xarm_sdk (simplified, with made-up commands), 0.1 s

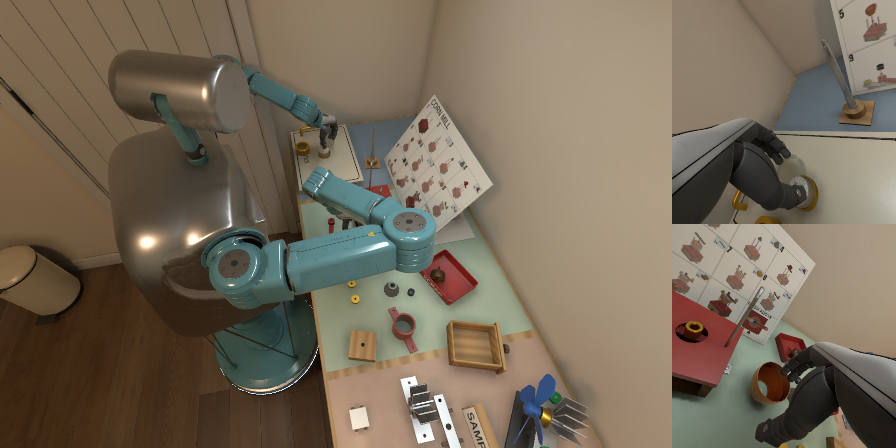R 400 -114 908, 0 0 -100, 77 -64 0, 72, tips 15 3 124, 21 90 125, 4 90 126. L 513 324 881, 0 0 -100, -84 -55 0, 42, tips 16 -18 125, 21 -74 126, 4 -75 125. Base. Camera 121 -550 1666, 25 53 -81, 89 -46 -4
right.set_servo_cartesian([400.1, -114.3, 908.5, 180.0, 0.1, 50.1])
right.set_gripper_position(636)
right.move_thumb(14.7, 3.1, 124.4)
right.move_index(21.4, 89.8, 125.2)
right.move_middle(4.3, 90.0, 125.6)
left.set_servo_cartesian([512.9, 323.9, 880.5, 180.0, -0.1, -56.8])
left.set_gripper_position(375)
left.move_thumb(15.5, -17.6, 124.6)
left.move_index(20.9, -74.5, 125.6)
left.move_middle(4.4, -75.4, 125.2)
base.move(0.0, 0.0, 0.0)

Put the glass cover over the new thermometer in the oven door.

right.set_servo_cartesian([400.0, -114.4, 908.2, 180.0, 0.1, 50.1])
right.set_gripper_position(634)
right.move_thumb(14.8, 3.1, 124.4)
right.move_index(21.4, 90.0, 125.2)
right.move_middle(4.3, 90.2, 125.6)
left.set_servo_cartesian([501.5, 338.0, 864.5, 180.0, -0.1, -57.3])
left.set_gripper_position(246)
left.move_thumb(15.5, -28.8, 122.5)
left.move_index(21.2, -67.1, 124.5)
left.move_middle(4.0, -71.2, 124.2)
base.move(0.0, 0.1, 0.0)
